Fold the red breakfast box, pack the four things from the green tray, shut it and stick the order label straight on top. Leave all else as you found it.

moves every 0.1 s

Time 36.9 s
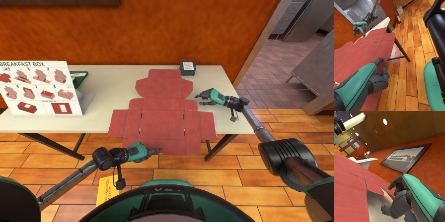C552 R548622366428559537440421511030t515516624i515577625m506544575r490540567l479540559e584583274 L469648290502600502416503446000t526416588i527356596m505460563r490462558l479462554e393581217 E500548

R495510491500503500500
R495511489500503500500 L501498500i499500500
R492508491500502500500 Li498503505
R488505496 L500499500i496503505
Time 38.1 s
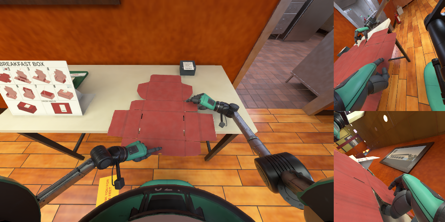C552 R536626362430559540441421514030t515516624i515577625m506544575r490540567l479540559e582590266 L469643291501600501416502446000t526416588i528357598m505460563r490462558l479462554e392580218 E500548

L507469519497507509500i503497495e510515531
L510474527496510513500i499498497
Rt500501500 L512479532496513515500i497500500
L513481533496513516500i497502503
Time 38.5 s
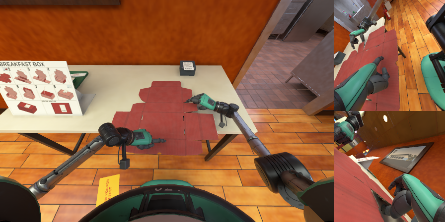C552 R536626363430559540441421514030t515516624i515577625m506544575r490540567l479540559e582590266 L472633301484599497411485458000t526416588i529355594m505460563r490462558l479462554e398588236 E500548

L512481532496513516500i498502503
L512480532496513516500
L513481532496512515500
L514483533496511514500
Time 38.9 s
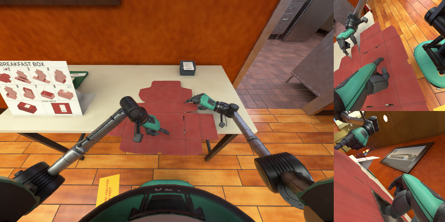C552 R536626362430559540441421514029t515516624i515577625m506544575r490540567l479540559e582590266 L477624314462592496411462476000t526416588i527357597m505460563r490462558l479462554e412590260 E500548

L519491536497509511500
L528502540
L527510533
R500499499 L515512516
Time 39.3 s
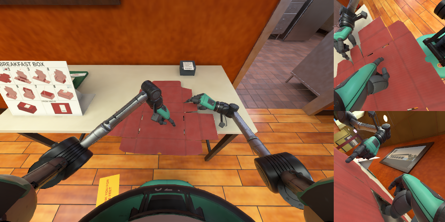C552 R536627362430559540441421514029t515516624i515577625m506544575r490540567l479540559e582590265 L486624329452588496414452484000t526416588i527357597m505460563r490462558l479462554e427586276 E500548

R500498498 L503512504
R499497498 L499511499
R499497499 L499511499i499500500
R500498499 L499512500
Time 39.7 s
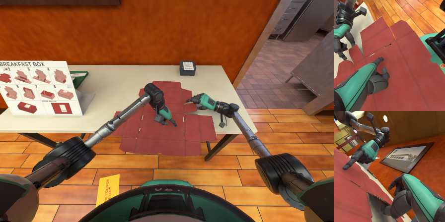C552 R536626362430559540441421514029t515516624i515577625m506544575r490540567l479540559e582590265 L487628331453588497413453484000t526416588i527356596m505460563r490462558l479462554e428587276 E500548

L499510500i498501501
Li497502503
L500507499i496503504
Li496504506
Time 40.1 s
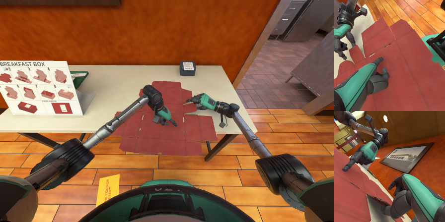C551 R536626362430559540441421514030t515516624i515577625m506544575r490540567l479540559e583590265 L487629331456590498411456484000t526416588i527356596m505460563r490462558l479462554e427588275 E500548

Li497505506
Li498503504
Li499496495
R500500502t501502500 Li500496495
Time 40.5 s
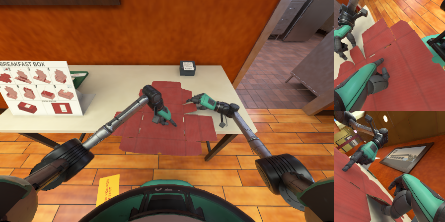C551 R536626362430559540441421514030t515516624i515577625m506544575r490540567l479540559e582590265 L487629331457590498411457484000t526416588i526357597m505460563r490462558l479462554e427588275 E500548

Li501496495
Li502497495
Li503497495
Li504497495
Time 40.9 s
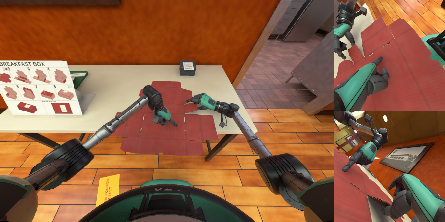C552 R536625362430559540441421514030t515516624i515577625m506544575r490540567l479540559e582590265 L487630331456590498412456484000t526416588i527352591m505460563r490462558l479462554e427588275 E500548

R501499500 Li504497495
R502497497500501500500 L501505499
R503495495500502500500 L500505499i502501501
R503496495 Li499505508
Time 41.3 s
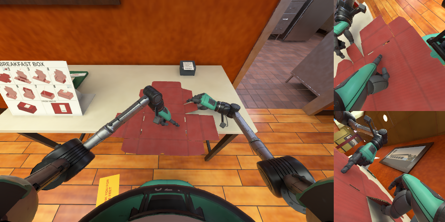C552 R537625361431560541441421515030t515516625i515577625m506544575r490540567l479540559e583591262 L487631331455589497412455484000t526416588i530348584m505460563r490462558l479462554e427588274 E500548

Li496508512
Rt501503500 L500504499i495508512
Li494508512
Rt501501500i500497500 Li494509512
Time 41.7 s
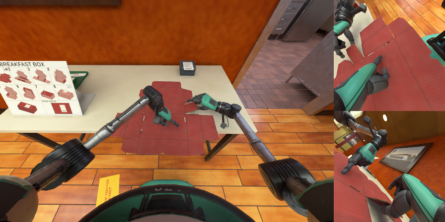C552 R537624361431559541441421515029t515516625i515577625m506544575r490540567l479540559e584591262 L487631331456590498412456484000t526416588i527350587m505460563r490462558l479462554e427588275 E500548

Rt500501500i500495500
Rt500500499 Li496509512
Rt500501500i500495500 Li497509512
Rt500501500i500495500 Li499509512
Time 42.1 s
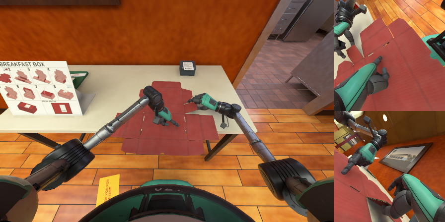C552 R537624361431559541441421515028t515515624i515572626m506544575r490540567l479540559e584591262 L488630331456590498411457485000t526416588i526351589m505460563r490462558l479462554e427588275 E500548

Rt500501500i500495500 Li500509512
Rt500501500i500495500 Li501509512
Ri500495500 Li501509512
Ri500495500 Li501508511
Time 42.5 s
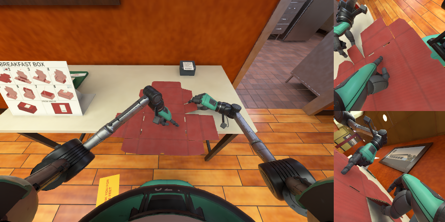C552 R537624361431559541441421515025t515515625i516567626m506544575r490540567l479540559e584591262 L488630331457590498411457484000t526416588i528352590m505460563r490462558l479462554e427588275 E500548

Ri500494500
Ri500494500 Li500507509
Ri500494500 Li499507510
Ri500494500 Li497508511
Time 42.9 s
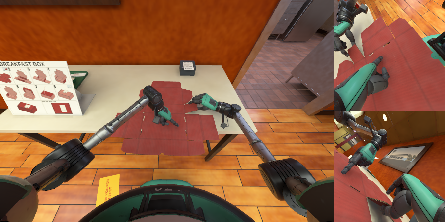C552 R537624361431559541441421515022t515514625i516560626m506544575r490540567l479540559e584591262 L488630331457590498411457484000t526416588i529351590m505460563r490462558l479462554e427588275 E500548

Ri501494500
Ri501494500 Li496508511
Rt500504499 Li496508511
Rt501513498i502491496m500500498r500500498l500500499
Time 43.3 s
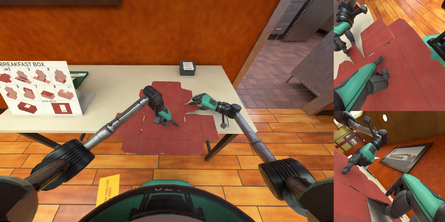C552 R537624361431559541441421515019t515515625i516553626m506544575r490540567l479540559e584591262 L488630331457590498411457484000t526416588i527352590m505460563r490462558l479462554e427588275 E500548

Rt502524495i504481490m500500497r500500497l500500497 Li497507510
Rt503534491i505474484m500500497
Rt502529491m500500497r500500497 Li498508510
Rt503526491i504481489m500500497r500500497l501500498 Li499506508
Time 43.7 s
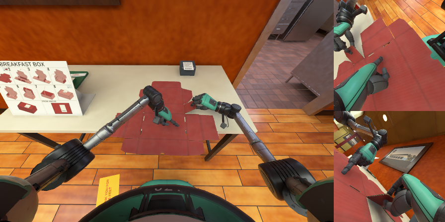C552 R537624361431559541441421515000t516529623i519541620m506544571r490540563l479540557e584591262 L488630331457590498411457485000t526416588i527352591m505460563r490462558l479462554e427588275 E500548

Rt503526491i504480489m500500497l501501498 Li500504506
Rt503527490i505478487m500500497r500500497l500501498 Li501502503
Rt503529489i505477485m500500497r500500497l500500498 Li501501502
Rt503531488i505477484m500500497l500500498 Li501502503
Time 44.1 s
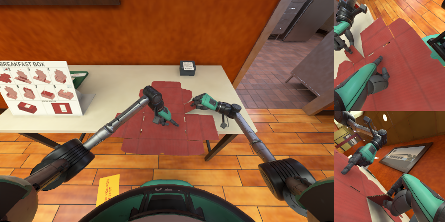C552 R537624361431559541441421515000t515528623i519540621m506544568r490540560l479540554e584591262 L488630331456590498411457484000t526416588i528350589m505460563r490462558l479462554e427588275 E500548

Rt504531487m500500497r500501497l500501498 Li501504505
Li500506509
R499500501m500501497l500501498 Li499509512
R498500505500498500500 L499504501500498504500
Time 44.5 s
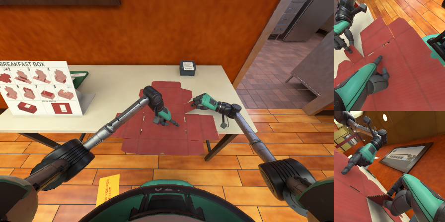C552 R537624361431560541441421515000t515529623i519540621m506544564r490541557l478541552e584591262 L487631331456590498412456484000t526416588i528350588m505460563r490462558l479462554e427588275 E500548

R497500510500497500500i505477484r499501499 L499504502499497504500i498509512
R496500513500496500500 L498505504499496505500i498509512
R497499512500496500500 L498506504499495505500i498509512
R498499508r500502499
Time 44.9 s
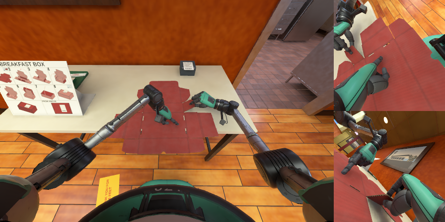C552 R535624364429559537440421512000t515529623i519540621m506545563r490542556l478542551e581588269 L488630332456590496412457480000t526416588i527352591m505460563r490462558l479462554e428588275 E500548

L497506500i498508510
Li499506508
Li500504505
R500498501500499499500 Li501501502
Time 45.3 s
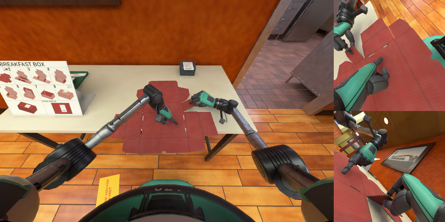C552 R535624365429559537440421512000t516529623i519540621m506545563r490543556l478542551e580587271 L488630333457590496412457479000t526416588i527353592m505460563r490462558l479462554e428588275 E500548

R498497501500495494500 Li501500500
R496496501500490489500 Li501498497
R495496501499488486500 Li501498498
R494496500499488485500
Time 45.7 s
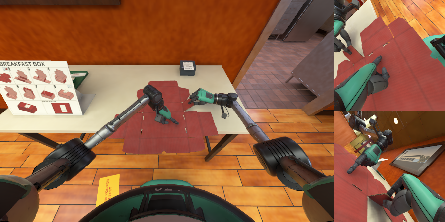C552 R533623365434570527428431503000t515529623i519540621m506545563r490543556l478542551e581584275 L487631332456590495413456479000t526416588i528349586m505460563r490462558l479462554e428588275 E500548

R493496498501491484500 Li500502503
R491495496503494484500 Li499509512
R490495494505497483500e516498493 L500504499
R489495492507498483500e518498490
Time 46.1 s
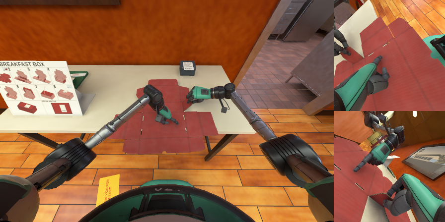C552 R530621364451583527413451494000t515529623i519540622m506545563r490543556l478542551e585581275 L488630332456590495413456479000t526416588i528351588m505460563r490462558l479462554e428588275 E500548

R489496489507498484500e518498490 Li499509512
R489496486505497484500
R489497483503496484500 Li498509512
R490498481502495484500 Li497509511
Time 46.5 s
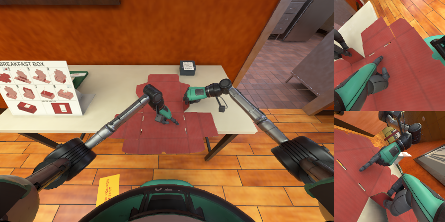C552 R527619359470590533405473488000t515529623i518541622m506545563r490543556l478542551e592579272 L488630332457590495412457479000t526416588i530352591m505460563r490462558l479462554e428588275 E500548

R492501480500497485500 Li494509511
R493503480499499485500 Li490509511
R493507479498499486500 Li489509511
R494510479497498487500t506530488i506475482 Li489509511
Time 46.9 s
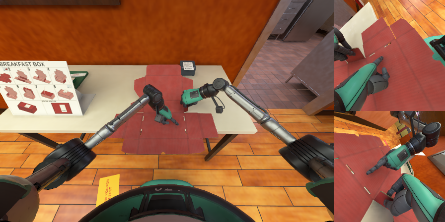C551 R525619353489594533401493486000t514530623i518542622m506545563r490543556l478542551e596576272 L488630332457590496412457480000t526416588i529353593m505460563r490462558l479462554e428588275 E500548

R494513480495498488500 Li489509511
R495515482495497488500 Li489507508
R496518484495495488500 Li490504505
R496520486496493487500 Li491500500
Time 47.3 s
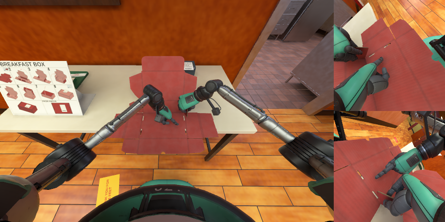C551 R524622347504595530402510481000t515529623i518541622m506545563r490543556l478542551e595575274 L488630332457590496412457481000t526416588i526353593m505460563r490462558l479462554e428588276 E500548

R496521488497492485500 Li492498496
R497520490498493485500 Li494497495
R499515495499495490500i505476484 Li495497495
Li497497495
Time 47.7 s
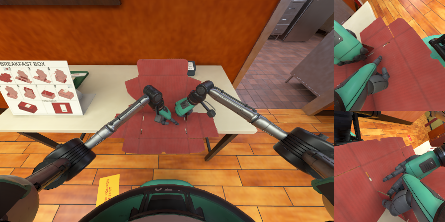C551 R524626343518594530407526473000t518528624i519540621m506545563r490543556l478542551e593575277 L488631332456590496412456481000t526416588i526349587m505460563r490462558l479462554e428588276 E500548

Li498499499
Li498503505
Ri503485491m499497503 Li498507510
Rm499500507 Li497508512
Rm500500507 Li497509512
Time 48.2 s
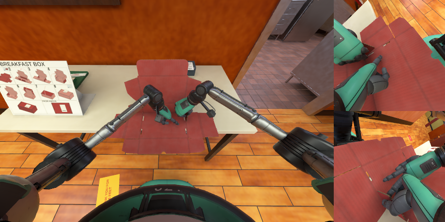C551 R524626343517594530407526473000t518529624i518541622m506543566r490543556l478542551e593575277 L488630332456590496413456480000t526416588i528350588m505460563r490462558l479462554e428588276 E500548

Rt501531488m500501507 Li496509512
Ri503483490m500501507
Rm499502507 Li495509511
Rm499502508 Li494509511
